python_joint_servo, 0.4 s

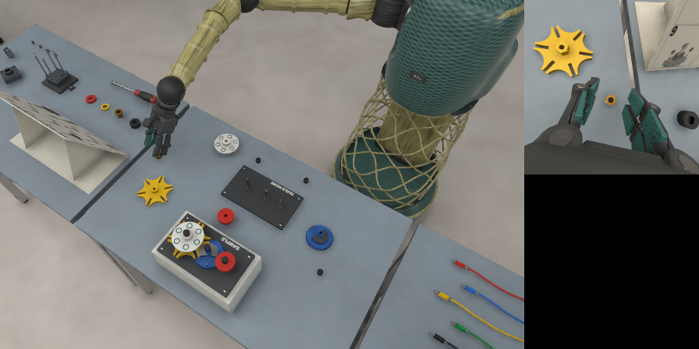R joints 91 59 83 77 77 61 37, 938 -563 68, 45 -10 -89, -24 -97 -1, 50. Torso joints 570. Camera 1325 259 1173, -41 -35 -84, -65 76 0
arm.servo_j([1.593, 1.030, 1.448, 1.341, 1.336, 1.072, 0.639])
arm.gripper.move(0.050)
torso.move(0.570)

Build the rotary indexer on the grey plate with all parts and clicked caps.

arm.servo_j([1.589, 1.027, 1.445, 1.330, 1.332, 1.059, 0.635])
